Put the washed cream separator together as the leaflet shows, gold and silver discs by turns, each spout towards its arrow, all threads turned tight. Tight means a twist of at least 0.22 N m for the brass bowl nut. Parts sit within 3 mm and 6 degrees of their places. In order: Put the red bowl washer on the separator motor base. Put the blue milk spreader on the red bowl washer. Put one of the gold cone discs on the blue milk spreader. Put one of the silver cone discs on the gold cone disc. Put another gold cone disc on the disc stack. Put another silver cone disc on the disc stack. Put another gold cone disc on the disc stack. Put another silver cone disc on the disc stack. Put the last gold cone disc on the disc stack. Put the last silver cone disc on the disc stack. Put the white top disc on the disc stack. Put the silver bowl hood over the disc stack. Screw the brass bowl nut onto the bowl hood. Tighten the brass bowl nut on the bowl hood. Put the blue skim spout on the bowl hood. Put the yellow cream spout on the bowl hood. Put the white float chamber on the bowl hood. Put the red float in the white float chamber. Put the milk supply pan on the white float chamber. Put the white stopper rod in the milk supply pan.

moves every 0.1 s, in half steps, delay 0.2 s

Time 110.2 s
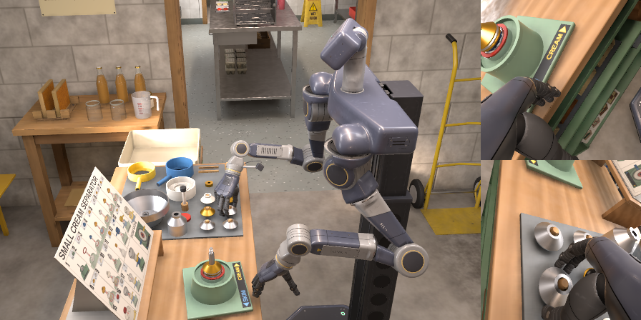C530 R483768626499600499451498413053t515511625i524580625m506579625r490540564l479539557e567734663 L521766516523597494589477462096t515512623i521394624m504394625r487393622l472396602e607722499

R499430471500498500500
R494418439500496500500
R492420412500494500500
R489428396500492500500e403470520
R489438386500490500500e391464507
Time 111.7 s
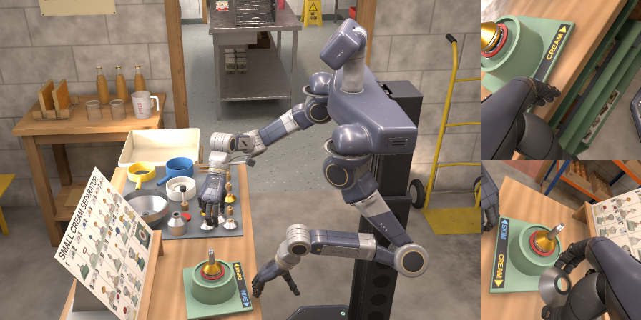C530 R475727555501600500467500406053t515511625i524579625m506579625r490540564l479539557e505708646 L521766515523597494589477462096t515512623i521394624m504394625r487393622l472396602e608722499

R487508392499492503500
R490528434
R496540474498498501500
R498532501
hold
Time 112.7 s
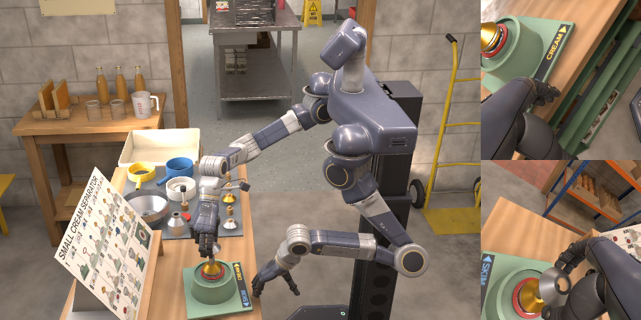C530 R472730525501600499475499403053t515511625i524579625m506579625r490540564l479539557e500700622 L521766515523597494589477462096t515512623i521394624m504394625r487393622l472396602e608722499

R499524504
R501542504e508516506
R501556502e511520507
R503562501e514524504
R503552501e513522502
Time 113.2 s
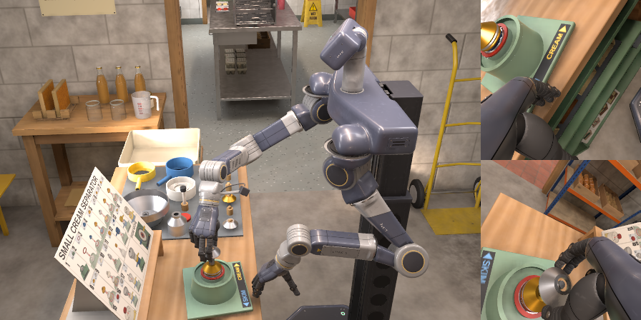C530 R471736525501600499475499403053t515511625i524579625m506579625r490540564l479539557e501702623 L521766515523597494589477462096t515512623i521394624m504394625r487393622l472396602e608722499

R503536503t500502500i500499500e509514501
R501518504m500501500r500500502l500500502
hold
Rt499502500
R503500501
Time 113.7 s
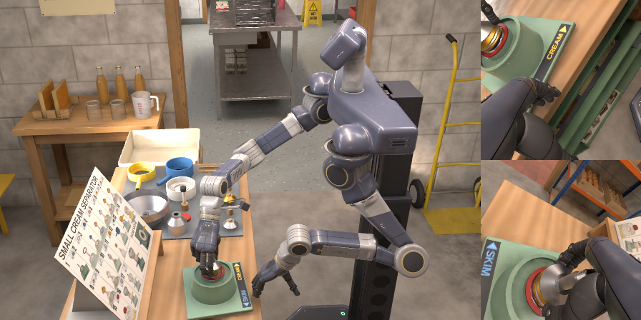C530 R471747525501600499475499403050t516513625i524579625m506578625r490540564l479539558e503706623 L521766515523597494589477462096t515512623i521394624m504394625r487393622l472396602e608722499

hold
R501498502t499496500i500507500m500507501
Rt500489499i500514499m500515500
Rt500488499m500512499
Rt500493500i500505500m500505500
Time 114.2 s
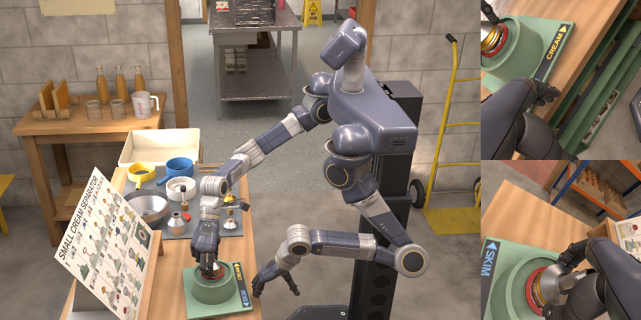C530 R471747525501600499475499403057t515511625i524583626m506583626r490540566l478539559e503706623 L521766515523597494589477462096t515512623i521394624m504394625r487393622l472396602e608722499

Rt500499500m500499500
hold
Ri500499500
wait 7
R503498503
hold
hold
hold
hold
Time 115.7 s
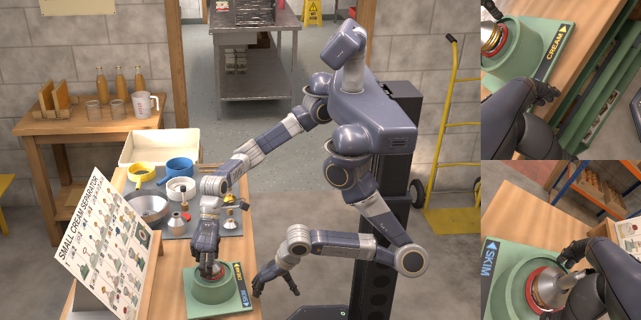C530 R471747525501600499475499403072t515503624i524590625m506591625r490540566l478539559e503707623 L521766515523597494589477462096t515512623i521394624m504394625r487393622l472396602e608722499

hold
R503494503
R503478503
R501456502
R501434502
R503420508
R505416534
R507422565e485482549
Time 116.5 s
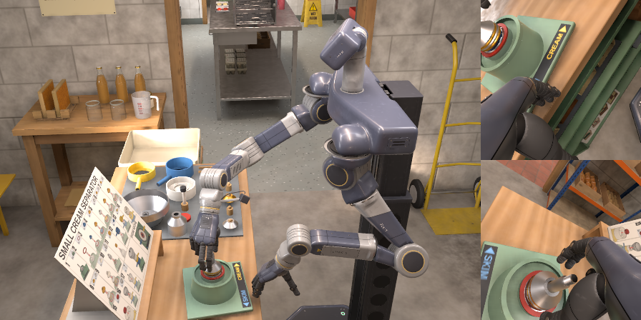C530 R472737525501600499475499403072t515503624i524590625m506591625r490540566l478539559e501702623 L521766515523597494589477462096t515512623i521394624m504394625r487393622l472396602e608722499

R511448595e498500575
R511476616e513520590
R514498624e530534595
R515512626e542540594
R514518624e551540589
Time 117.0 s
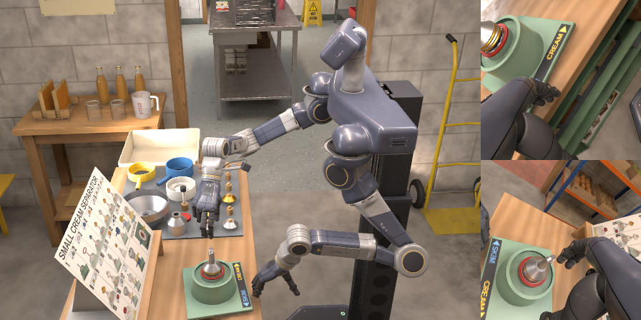C530 R473722544500600498475498403072t515503624i524591625m506591625r490540566l478539559e500702638 L521766515523597494589477462096t515512623i521394624m504394625r487393622l472396602e608722499

R513524622e561540583
R513528622e571540573
R513532622e577540567
R515534620e582538557
R512536618e585534547
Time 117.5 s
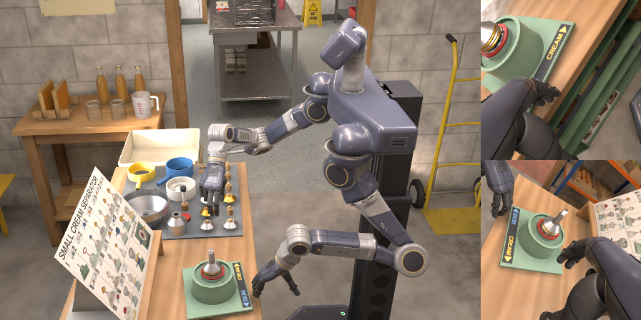C530 R476728581500600498475498403072t515503624i524591625m506591625r490540566l478539559e520716665 L521766516523597494589477462096t515512623i521394624m504394625r487393622l472396602e608722499

R514540618e586530537
R514544618e585528528
R513546616500500500500e578522520
R511548614
R512552612
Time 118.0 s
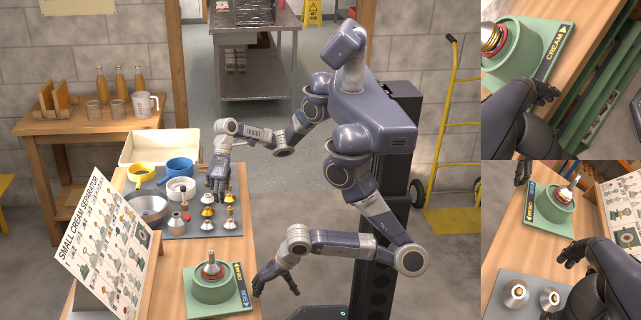C530 R479737610500600498475498403072t515503624i524591625m506591625r490540566l478539559e539723673 L521766516523597494589477462096t515512623i521394624m504394625r487393622l472396602e608722499

R511556608
R510560600
R510564587
R506562557e525504498
R504556526e515504495
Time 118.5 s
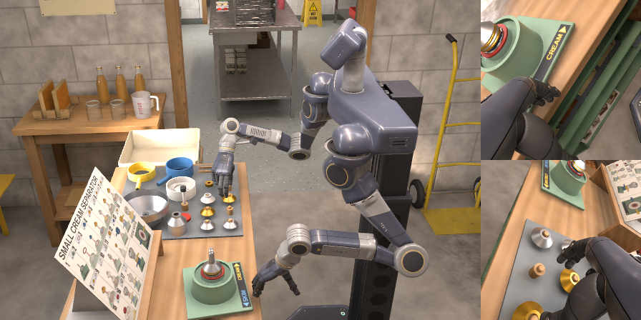C530 R482752640500600498475498403072t515503624i524591625m506591625r490540566l478539559e556727675 L521766516523597494589477462096t515512623i521394624m504394625r487393622l472396602e608722499

R503548509
R503540501501500502500
R502522499
R502506499
hold
